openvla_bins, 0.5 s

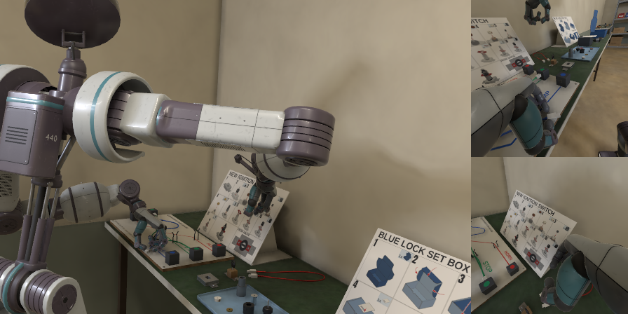R 59 202 1639, -37 89 25, 52 -3 86, 11, tips 24 36 134, 26 80 135, 9 54 93. L -322 353 1785, -9 96 -25, -99 -6 11, 9, tips 24 -38 132, 26 -79 135, 8 -54 93. Base. Camera 1481, 6 -98 -17

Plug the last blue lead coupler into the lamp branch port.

128 128 128 128 128 128 23 128 128 128 128 128 128 128 128 128 128 126 126 128 128 128 20 127 129 129 127 128 128 128 128 128 128 128 128
